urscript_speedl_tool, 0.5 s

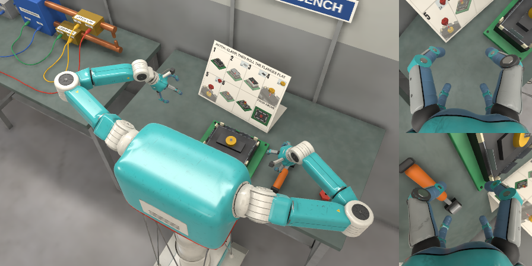R 285 1392 829, -21 88 43, 35 -35 87, 90, tips 0 -51 123, 51 0 123, 0 52 123, -51 0 123. L -179 1304 1144, 52 83 21, 74 -31 -60, 94, tips 0 53 124, 54 0 123, 0 -54 123, -54 0 123. Base. Camera 1522, -3 82 57, 100 4 0

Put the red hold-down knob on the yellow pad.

speedl(in_tool([-0.234, -0.055, -0.069, 0.16, -0.27, -0.38]), a=5) # right
rq_move(73) # right
set_thumb([0.000, 0.000, 0.000]) # right
set_index([0.000, 0.000, 0.000]) # right
set_middle([0.000, 0.000, 0.000]) # right
set_ring([0.000, 0.000, 0.000]) # right
speedl(in_tool([0.000, 0.000, 0.000, 0.00, 0.00, 0.00]), a=5) # left
rq_move(65) # left
set_thumb([0.000, 0.000, 0.000]) # left
set_index([0.000, 0.000, 0.000]) # left
set_middle([0.000, 0.000, 0.000]) # left
set_ring([0.000, 0.000, 0.000]) # left
set_base([0.000, 0.000, 0.000])
